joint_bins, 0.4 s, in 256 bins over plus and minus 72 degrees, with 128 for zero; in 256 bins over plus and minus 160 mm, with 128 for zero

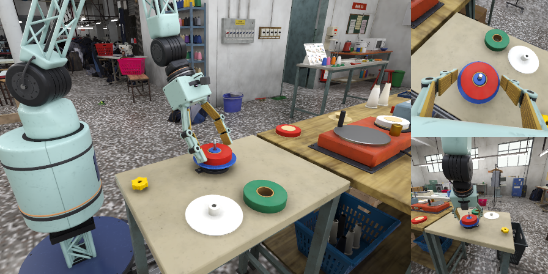R joints 36 27 145 -138 25 -10, 455 -429 64, 19 -49 -85, -94 -35 0, 133. Torso joints 23. Camera 71 -983 402, 49 77 -40, 85 -53 0

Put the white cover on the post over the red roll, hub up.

128 125 127 134 125 121 193 128
